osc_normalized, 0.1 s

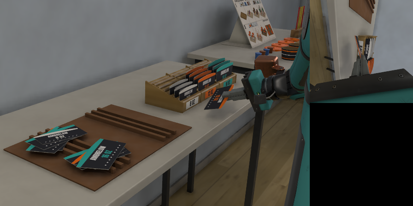R 375 -435 65, 93 -5 -36, 36 30 88, 0. Camera 16 602 430, 48 -81 -34, -86 -51 2

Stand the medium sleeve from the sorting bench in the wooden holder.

[0.052, -0.043, 0.050, -0.176, 0.120, 0.110, 1.00]
